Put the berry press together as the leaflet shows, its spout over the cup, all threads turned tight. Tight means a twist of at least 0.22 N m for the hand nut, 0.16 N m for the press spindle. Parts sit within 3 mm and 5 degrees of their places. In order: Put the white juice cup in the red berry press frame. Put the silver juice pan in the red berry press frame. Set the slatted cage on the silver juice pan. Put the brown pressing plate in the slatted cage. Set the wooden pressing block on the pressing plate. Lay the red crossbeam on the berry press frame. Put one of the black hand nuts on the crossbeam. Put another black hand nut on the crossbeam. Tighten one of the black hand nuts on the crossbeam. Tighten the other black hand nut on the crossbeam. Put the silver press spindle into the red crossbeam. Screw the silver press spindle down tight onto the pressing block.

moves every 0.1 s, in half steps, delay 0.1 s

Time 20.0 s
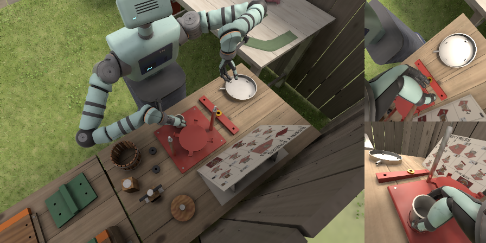C564 R481737363519590539590499457048t513510604i518569605m504570605e382701329 L545687393551572453565432466025t513479605i518442605m504442605e573655461

L517508560519392540500e494494551
L510500547518410534500
L504498536515430526500
L503496524512450517500
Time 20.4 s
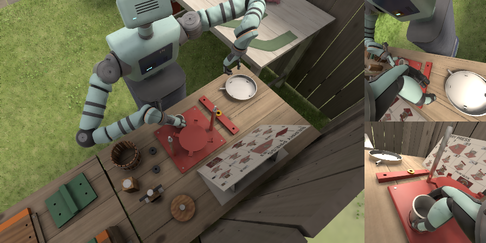C564 R481737363519590539590499457047t513510604i518569605m504570605e382701329 L549690407541591507587458525025t513479605i518442605m504442605e571652476

L501496512507474509500
L498498504502492504500
L498498502500498500500
hold
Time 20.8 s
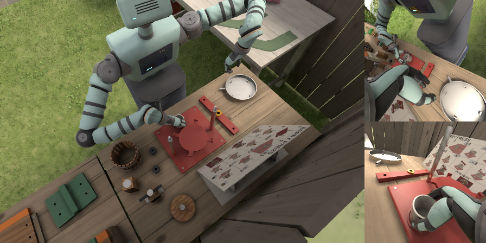C564 R481737363519590539590499457047t513510604i518569605m504570605e382701329 L549690409536592515585461534025t513479605i518442605m504442605e571652477

hold
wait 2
L498496498
hold
L498498500
